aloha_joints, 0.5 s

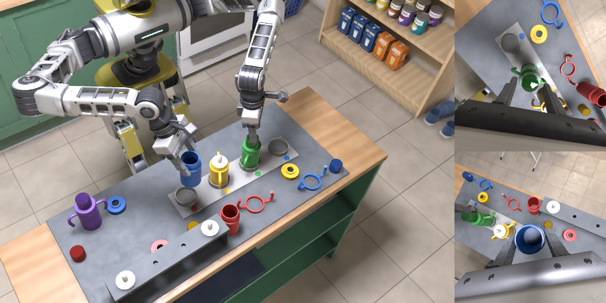R joints 112 41 -100 92 -80 68 15, 544 -141 250, 36 27 -89, 60 -80 0, 57. L joints 120 19 -123 84 -66 74 97, 508 110 176, 10 9 -99, 68 -74 0, 52. Torso joints 390. Base. Camera 1141 -494 1185, -48 38 -79, 58 81 4
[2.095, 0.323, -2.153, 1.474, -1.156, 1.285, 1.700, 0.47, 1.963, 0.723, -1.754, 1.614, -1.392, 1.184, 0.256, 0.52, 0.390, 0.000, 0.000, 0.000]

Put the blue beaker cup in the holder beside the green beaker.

[2.056, 0.530, -2.131, 1.312, -1.169, 1.398, 1.132, 0.47, 1.903, 0.346, -1.675, 1.454, -1.372, 1.155, 0.245, 0.43, 0.390, 0.000, 0.000, 0.000]
